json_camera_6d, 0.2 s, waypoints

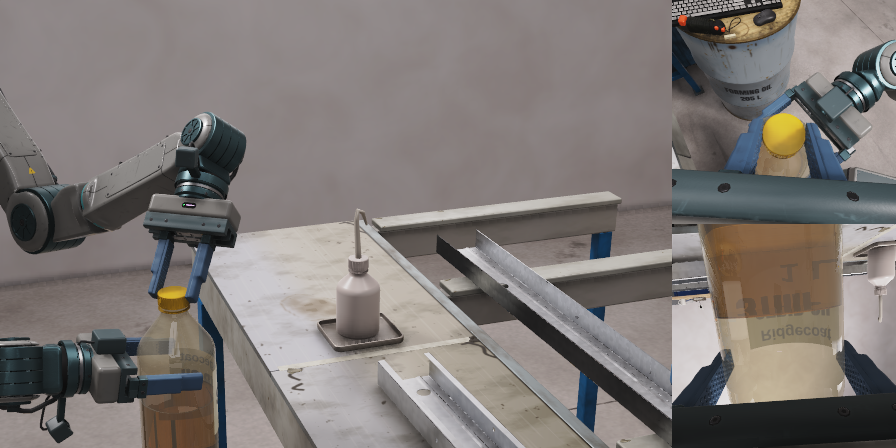R -202 178 1434, 88 1 47, -44 -32 84, 97. L -202 82 1401, -19 90 -39, -96 -9 25, 39. Camera 1771, 0 -94 -34
{"right": {"position": [-0.202, 0.178, 1.434], "rotation": [-0.160, 0.949, 0.272, -0.444, -0.315, 0.839], "gripper": 0.097}, "left": {"position": [-0.202, 0.082, 1.401], "rotation": [-0.188, -0.427, -0.884, -0.964, -0.092, 0.249], "gripper": 0.039}}

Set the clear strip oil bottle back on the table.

{"right": {"position": [-0.203, 0.176, 1.434], "rotation": [-0.136, 0.961, 0.243, -0.593, -0.275, 0.757], "gripper": 0.087}, "left": {"position": [-0.204, 0.081, 1.400], "rotation": [-0.303, -0.442, -0.844, -0.903, -0.149, 0.402], "gripper": 0.000}}
